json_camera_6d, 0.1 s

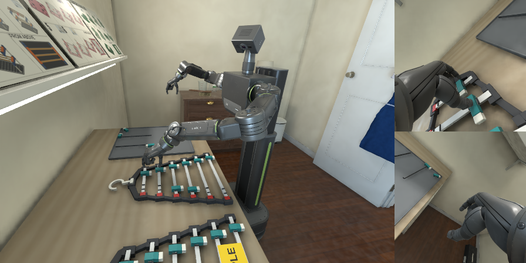R -182 -281 1295, -4 90 43, -99 0 -10, 36, tips 13 6 105, 12 72 106, 5 36 62, -8 34 56, -18 33 50. L -201 149 791, -16 90 40, 97 6 24, 35, tips 13 -6 105, 13 -72 105, 5 -36 62, -8 -34 55, -18 -33 50. Base. Camera 523, 4 -91 -42
{"right": {"position": [-0.182, -0.281, 1.295], "rotation": [0.093, 0.428, -0.899, -0.995, 0.005, -0.101], "gripper": 0.036, "thumb": [0.013, 0.006, 0.105], "index": [0.012, 0.072, 0.106], "middle": [0.005, 0.036, 0.062], "ring": [-0.008, 0.034, 0.056], "little": [-0.018, 0.033, 0.050]}, "left": {"position": [-0.201, 0.149, 0.791], "rotation": [-0.194, -0.425, 0.884, 0.968, 0.061, 0.242], "gripper": 0.035, "thumb": [0.013, -0.006, 0.105], "index": [0.013, -0.072, 0.105], "middle": [0.005, -0.036, 0.062], "ring": [-0.008, -0.034, 0.055], "little": [-0.018, -0.033, 0.050]}, "base": [0.000, 0.000, 0.000]}

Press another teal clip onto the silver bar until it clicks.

{"right": {"position": [-0.182, -0.281, 1.295], "rotation": [0.094, 0.428, -0.899, -0.995, 0.005, -0.101], "gripper": 0.036, "thumb": [0.013, 0.006, 0.105], "index": [0.012, 0.072, 0.106], "middle": [0.005, 0.036, 0.062], "ring": [-0.008, 0.034, 0.056], "little": [-0.018, 0.033, 0.049]}, "left": {"position": [-0.205, 0.155, 0.794], "rotation": [-0.195, -0.423, 0.885, 0.966, 0.074, 0.249], "gripper": 0.035, "thumb": [0.013, -0.006, 0.105], "index": [0.013, -0.072, 0.105], "middle": [0.005, -0.036, 0.061], "ring": [-0.008, -0.034, 0.054], "little": [-0.018, -0.033, 0.050]}, "base": [0.000, 0.000, 0.000]}
